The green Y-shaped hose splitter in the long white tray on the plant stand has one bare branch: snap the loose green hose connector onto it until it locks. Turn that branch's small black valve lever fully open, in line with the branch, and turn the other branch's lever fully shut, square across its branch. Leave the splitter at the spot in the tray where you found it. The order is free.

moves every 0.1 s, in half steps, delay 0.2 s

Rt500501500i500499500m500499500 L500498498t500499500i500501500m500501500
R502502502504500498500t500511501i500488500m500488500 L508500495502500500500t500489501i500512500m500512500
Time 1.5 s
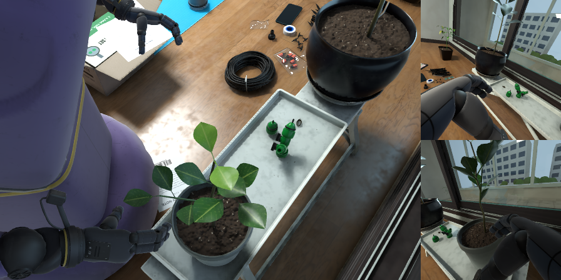C557 R459653305532568566590499457082t517489604i526592607m507592607e365584268 L459650426531560426410495458083t517511604i526408607m507408607e358592464

R507504507508500497500 L521504490504502502500
R515506517516498495500t500515501i500488500m500488500 L542512480508504501500t500486501i500512500m500512500
R522512526523496490500t500513500i500489500m500489500 L564518468514506503500t500494500i500505500m500505500
R529514536527496488500t500513500i500488500m500488500 L579522461516506503500t500494500i500505500m500505500
R532512543531498487500t500513500i500488500m500488500 L587522460518506504500t500498500i500501500m500501500
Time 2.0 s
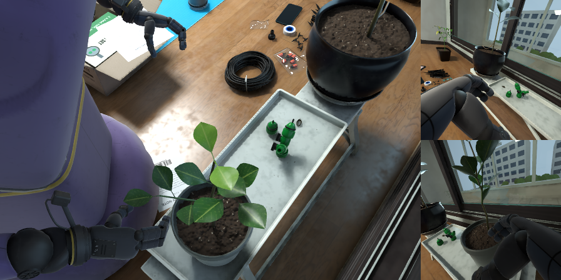C557 R462654308534561572591499458061t517502606i526579607m507579607e368586266 L466653423529564429409496459062t517498606i526421607m507421607e361599458

R535504555531498487500t500511500i500488500m500488500 L591524458518508504500t500489500i500507500m500504500e592574454
R538494567529498487500t500504500i500497500m500499500 L591524458518508504500t500498500i500501500m500501500e601560487
R539486575527498488500t501514498i500491498m500495499 L589524460518508504500t500489500i500508500m500504500e607548509
R537484577525496490500t500502500i500497500m500497500 L589524460518508502500t500504500i500501500m500501500e611540507
R530486566519496492500t500504499i500494498m500496499 L589524458518506502500t500504500e612532500
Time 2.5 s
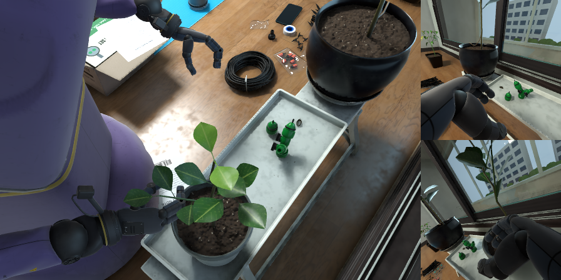C557 R470656321538537585591500459032t517517606i526565607m507565607e379600267 L487660414522575437407497464050t517490606i526425607m507425607e381619443

R520488546513498493500t501514496i500486496m500492498 L589524458518506504500e614522498
R510492525508500495500t500498500i500499500m500499500 L587524458518508504500i500499500m500499500e621512506
Ri500502501m500502501 L587526460518508502500e621502502
R500500500 L577530465516506503500e610496499
L566534468512504503500e598490498
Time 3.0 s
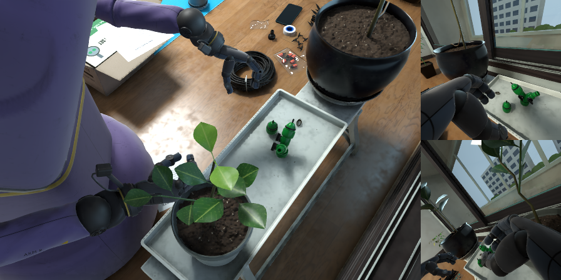C557 R477652337538520590592500461014t517527604i526557605m507557605e385609274 L514668402514586451404499471052t517494606i526426607m507426607e412627444

L546544480508502501500e574488492
L531550487504502500500e549490482
L519552490
L515552491
L511544493
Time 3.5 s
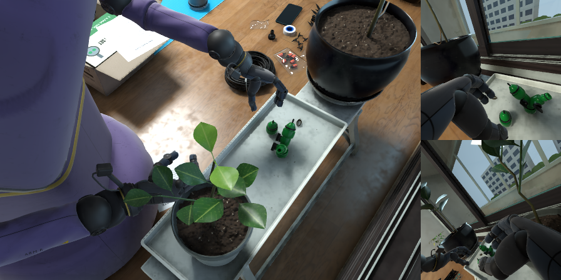C557 R477652337538521590592500461026t517520605i526561606m507561606e385609274 L529680396511590457403500474052t517494606i526426607m507426607e434625442

L508530495
L504514498
hold
hold
hold
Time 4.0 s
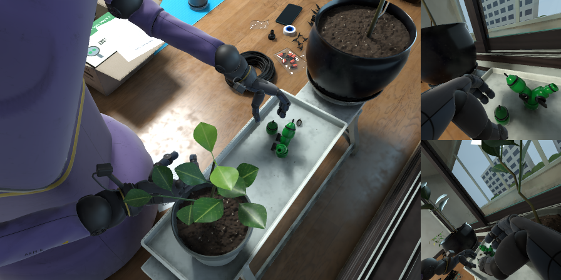C557 R477653337538521590592500461026t517520605i526561606m507561606e385609274 L531690395511590457403500474052t517494606i526426607m507426607e439624437

L498498498502500500500
hold
R498498498
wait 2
L498496500t500499500i500501500m500501500
L498496504t500496500i500503500
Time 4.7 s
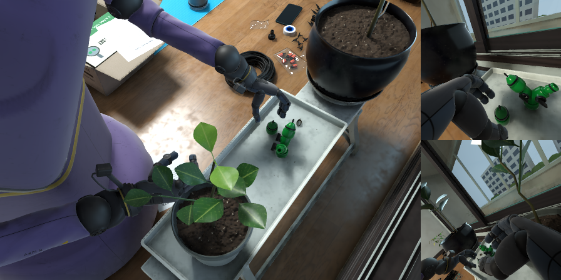C557 R477652337538521590592500461026t517520605i526561606m507561606e385609274 L531690395511590458403500474052t517494606i526426607m507426607e439624436

L499500508t500489500i500507499m500504500
L501506506t500495500i500503500m500502500
L502514502t501484498i500512498m500507499
L501522492t500503500i500501500m500501500
L503526486t500502500i500501500
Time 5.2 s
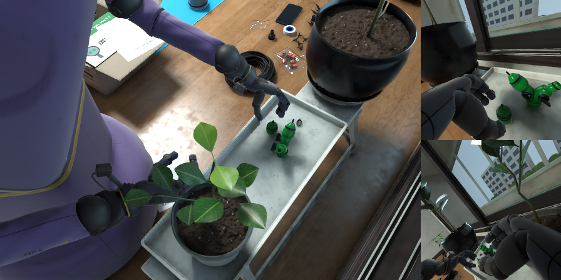C557 R477652337538521590592500461026t517520605i526561606m507561606e385609274 L532691397511590458403500474042t517487606i526430607m507430607e439624437

L503524486t499507500i500497500
L501520490t500503500
L499514492
L499506494
hold
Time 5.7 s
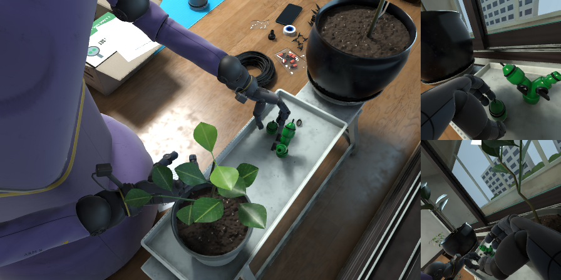C557 R477652337538521590592500461026t517520605i526561606m507561606e385609274 L532698394511590458403500474042t517488605i526431606m507431606e443623432

L498498500
Lt500494500i500505500m500505500
hold
Li500505500m500505500
Lt500496500i500505500m500505500
Lt500497500i500505500m500505500
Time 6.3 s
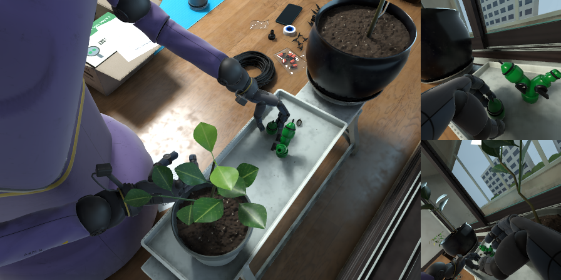C557 R477652337538521590592500461026t517520605i526561606m507561606e385609274 L533699393511590458403500474034t517484606i526435606m507435606e444622430

Lt500497500i500505500m500505500
Lt500499500i500500501m500505500
Lt500501500i500499500m500505500
Lm500505500
Lm500506500
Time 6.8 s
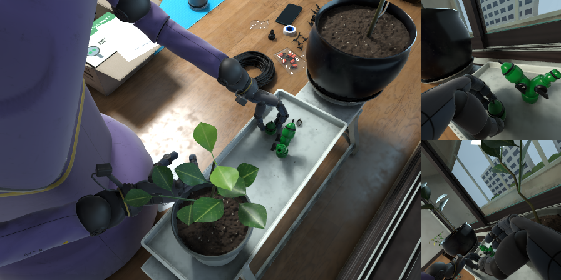C557 R477652337538521590592500461026t517520605i526561606m507561606e385609274 L533699393511590458403500474027t517482606i526439607m507439607e444622430

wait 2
Lm500506500
hold
Lt500498500i500502500m500501500
Lt501485497i500509497m500506498
Lt502473492i500517492m500510496
Lt504466487i500522489m500513495
Lt505468488
Lt507468488i500522490m500512496
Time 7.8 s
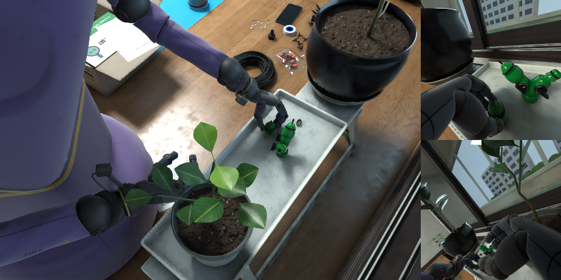C557 R477652337538521590592500461026t517520605i526561606m507561606e385609274 L533699393511590458403500474023t515481605i526442607m507442607e444622430

hold
Lt509468488
hold
L498496500
L498486500
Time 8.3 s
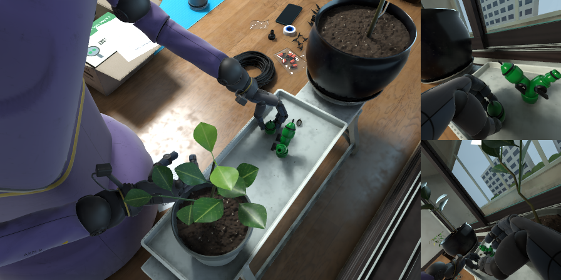C557 R477652337538521590592500461026t517520605i526561606m507561606e385609274 L533698393511590458403500474021t513480605i526443606m507443606e444622430

L498474500
L496454500
L492438499t510467487
L492432495502504500500e484504529
L491438487504508498500e494500525
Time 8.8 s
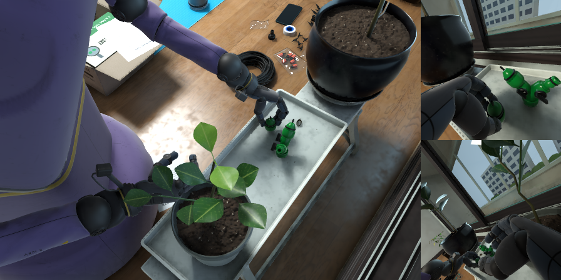C557 R477652337538521590592500461026t517520605i526561606m507561606e385609274 L532693394511590458403500474021t513480605i526443606m507443606e441623433

L490448475510514497500e503498514
L489460463516522497500t511468487m500512495
L488468455520526496500
L488472451520528496500
L488472449520530496500
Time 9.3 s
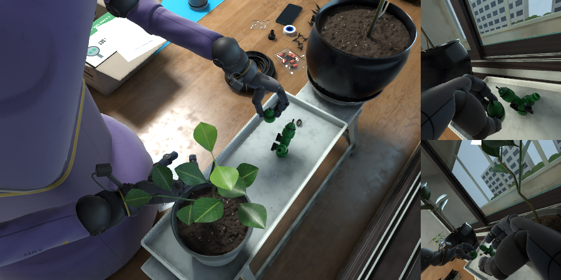C557 R477652337538521590592500461026t517520605i526561606m507561606e385609274 L530679389509593464401503485021t513480605i526443606m507443606e438624438

L488472449520530494500
L488472449520530494500
L486474449520530496500
L490480453520528496500t511467487
L494486458518524496500
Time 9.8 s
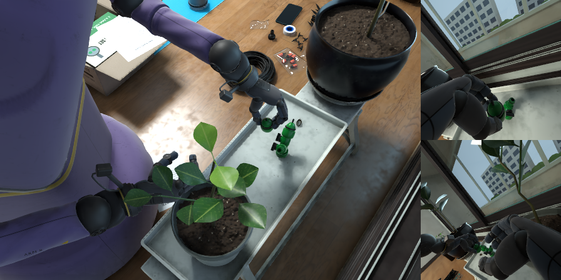C557 R477652337538521590592500461026t517520605i526561606m507561606e385609274 L527672376505598480401508513022t514481605i526443606m507443606e443622436

L503498468512516497500
L510510477506508499500
L515522485502504500500
L519526488
L521526490
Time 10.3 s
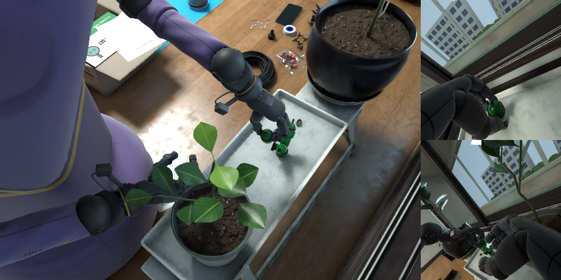C557 R477652337538521590592500461026t517520605i526561606m507561606e385609274 L527671366505600492405507532022t516481605i526443606m507443606e450620430

L519524490e531482481
L513518493e531482489
L510510497e521486492
L504502498e511492493
Le508496495
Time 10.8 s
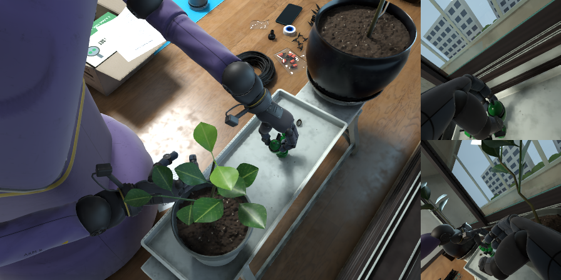C557 R477652337538521590592500461026t517520605i526561606m507561606e385609274 L532678364505600492406507533022t517481606i526443606m507443606e456616426

hold
L498498500
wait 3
L496496500
hold
hold
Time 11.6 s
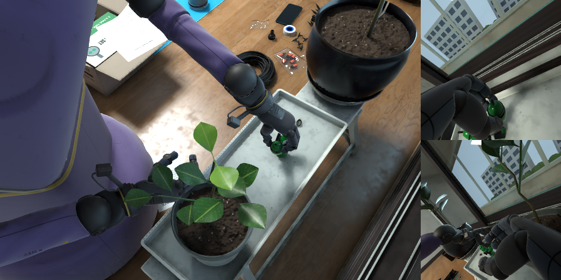C557 R477652337538521590592500461026t517520605i526561606m507561606e385609274 L533679363505600492406507532022t517481606i526443606m507443606e457616425

hold
L502498498506498499500
L508498497510498501500e521484484
L510498497512498501500e527480484
L508500499512498501500e525482484
L504500500e517486489
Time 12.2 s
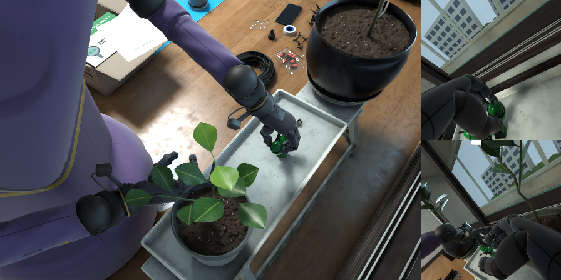C557 R477652337538521590592500461026t517520605i526561606m507561606e385609274 L533679363504600496405505532022t517481606i526443606m507443606e458615424

Le514490495
L500502504
L500504504e512492499
L500504502e514490499
L500502502e512492497
